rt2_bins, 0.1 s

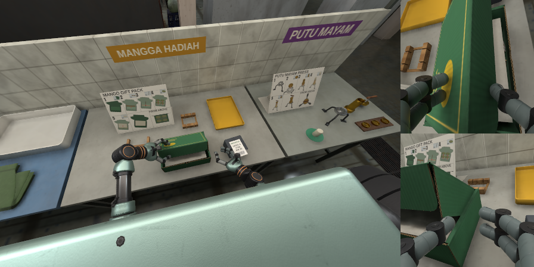R 404 -191 147, 87 41 -28, 37 -91 -17, 30, tips 0 -24 146, 12 23 146, -12 23 147. L 461 96 181, 30 -61 -73, -93 -2 -37, 52, tips 0 37 145, 12 -31 146, -12 -34 146. Base. Head -12 58. Camera 118 -16 854, 52 -11 -85, -21 -98 0

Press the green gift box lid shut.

0 128 128 128 128 128 128 193 128 128 128 128 128 128 128 128 128 124 128 120 128 113 128 180 128 129 128 128 128 128 128 127 128 128 128 128 128 128
